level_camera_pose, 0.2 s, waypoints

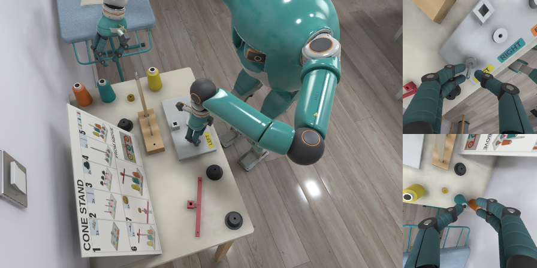R -276 713 674, -27 93 -26, -70 -37 -61, 22, tips 0 -20 145, 12 19 146, -12 19 147. L 5 887 498, -5 100 -3, 52 5 86, 15, tips 0 17 145, 12 -16 147, -12 -15 146. Base. Camera 964, 2 87 49, 100 -2 0
R431678419473593474430463439022t500500500i500500500m500500500 L501722374495600497552505586015t500500500i500500500m500500500 B500500500

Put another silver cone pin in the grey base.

R431678419473593474430463439023 L500714375495600497552505585016
